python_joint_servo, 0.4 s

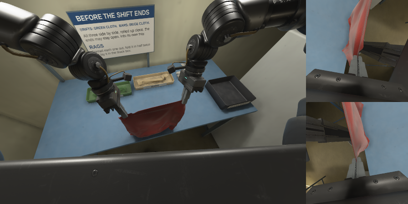R joints 114 29 -105 124 -66 36 89, 362 -153 293, -36 11 -92, 92 19 -34, 2. L joints 122 28 -115 138 -40 22 127, 309 105 290, -28 -30 -91, -92 -18 34, 2. Torso joints 837. Base. Head -3 57. Camera 120 -4 670, 54 -3 -84, -5 -100 0
right.servo_j([1.986, 0.511, -1.829, 2.165, -1.155, 0.631, 1.550])
right.gripper.move(0.002)
left.servo_j([2.130, 0.490, -2.015, 2.414, -0.697, 0.375, 2.217])
left.gripper.move(0.002)
torso.move(0.837)
base.move(0.000, 0.000, 0.000)
head.move(-0.051, 1.001)

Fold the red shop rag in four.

right.servo_j([1.932, 0.480, -1.886, 2.103, -1.143, 0.546, 1.487])
right.gripper.move(0.000)
left.servo_j([2.053, 0.477, -2.063, 2.359, -0.725, 0.307, 2.121])
left.gripper.move(0.000)
torso.move(0.839)
